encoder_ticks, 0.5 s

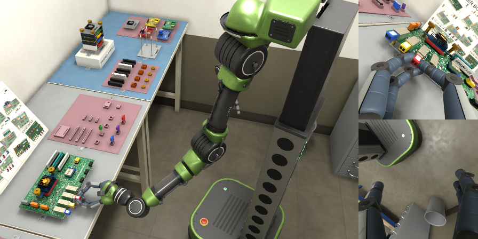R joints 35 19 32 -4 -109 -6, 292 -378 681, -26 18 -95, 83 -46 -31, 126, tips 0 -75 146, 12 74 147, -12 74 147. L joints 64 6 60 108 -70 3, 466 632 894, 80 54 -24, 59 -66 48, 0, tips 0 6 142, 12 -14 147, -12 4 141. Torso joints 715. Base. Camera -212 1034 2000, 37 -61 -70, -84 -54 2
2448,2266,2410,2006,807,1984,126,0,-75,146,12,74,147,-12,74,147,2774,2119,2726,3274,1254,2080,0,0,6,142,12,-14,147,-12,4,141,715,0,0,2048

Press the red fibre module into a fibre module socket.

2446,2270,2400,2007,811,1986,126,0,-75,146,12,74,147,-12,74,147,2744,2150,2691,3289,1278,2067,0,0,-24,121,12,20,129,-12,20,130,715,0,0,2048
